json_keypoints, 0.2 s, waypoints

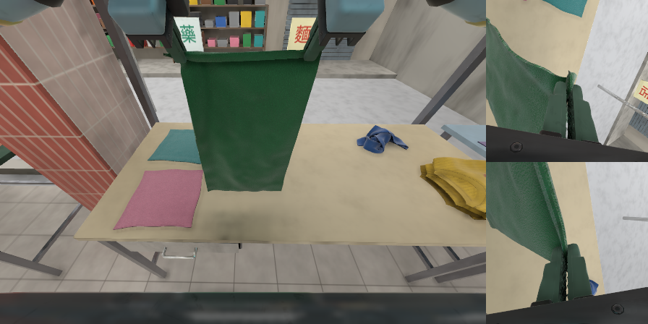R 493 -121 1333, 64 0 -77, 77 0 64, 4. L 491 113 1330, 64 -1 -77, 77 -1 64, 4. Base. Head 0 45. Camera 148 0 1398, 71 0 -71, 0 -100 0
{"right": {"points": [415.9, -121.2, 1424.5, 483.9, -121.1, 1324.9, 502.4, -121.2, 1340.4]}, "left": {"points": [414.2, 114.1, 1422.4, 499.9, 113.4, 1337.6, 481.2, 113.5, 1322.1]}, "base": [0.0, 0.0, 0.000], "head": [0.000, 0.785]}

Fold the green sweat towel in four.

{"right": {"points": [416.5, -121.3, 1424.8, 486.3, -121.6, 1326.7, 501.6, -121.6, 1339.6]}, "left": {"points": [414.3, 114.7, 1422.4, 499.2, 114.3, 1336.9, 482.5, 114.3, 1323.1]}, "base": [-0.7, 18.0, 0.002], "head": [0.000, 0.786]}
